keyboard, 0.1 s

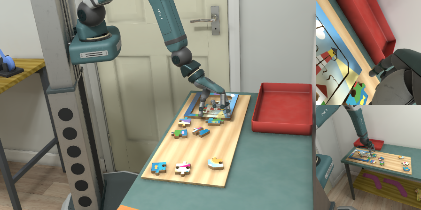R 139 655 1306, -6 96 -29, 96 -2 -29, 60, tips 15 -4 125, 15 98 125, 7 44 74. Camera 699, -4 42 91, 99 10 0

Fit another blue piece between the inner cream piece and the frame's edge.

> s1 x1
